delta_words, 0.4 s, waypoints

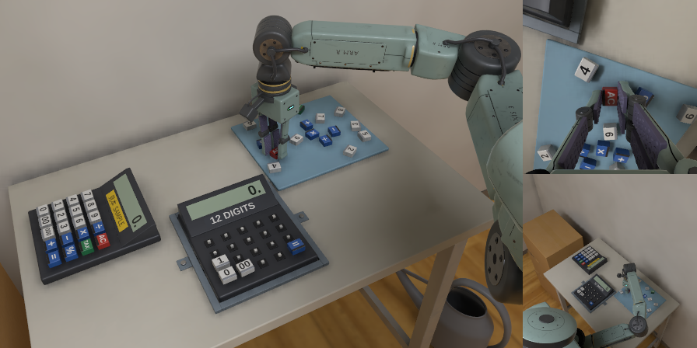R 3 659 815, 0 100 0, -69 0 72, 21. Base. Camera 1510, -3 67 74, 100 4 0

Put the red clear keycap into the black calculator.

R up 4 close 6 B500500500
